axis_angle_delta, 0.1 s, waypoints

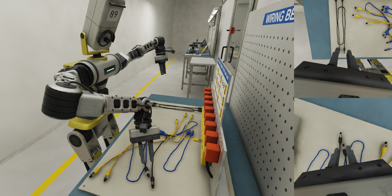R 410 -294 74, 23 -35 -91, -84 -55 0, 24. L 331 340 261, 19 -4 -98, -21 -98 0, 24. Base. Camera 553 -764 530, -27 88 -38, 95 30 0

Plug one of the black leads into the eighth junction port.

right position: 1.6 -1.5 -0.8; rotation: 0.01 -0.03 -1.00 8.5
left position: 0.0 0.0 0.0; rotation: -0.36 -0.55 0.75 0.3
base: 0.0 0.0 0.0
